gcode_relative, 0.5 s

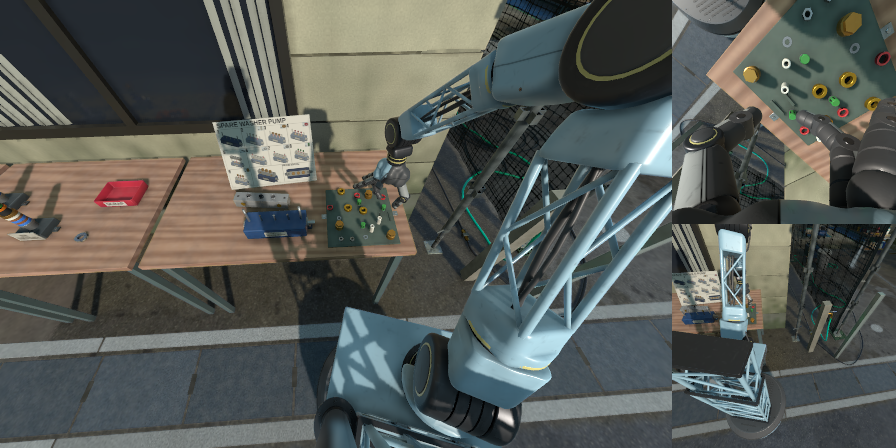R 608 167 986, -1 0 -100, 45 89 -1, 46, tips 0 -43 176, 30 121 160, 0 27 178, -30 121 160. Base. Camera 10 220 1627, 56 13 -82, 23 -97 0

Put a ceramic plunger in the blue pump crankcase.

G91 G1 X-3.3 Y1.8 Z-49.4 A0.0 B0.0 C-9.7 S3.3
M100 (thumb) 0.0 14.3 -2.9
M100 (index) 0.0 -1.7 1.5
M100 (middle) 0.0 -14.5 -5.6
M100 (ring) 0.0 -1.7 1.5
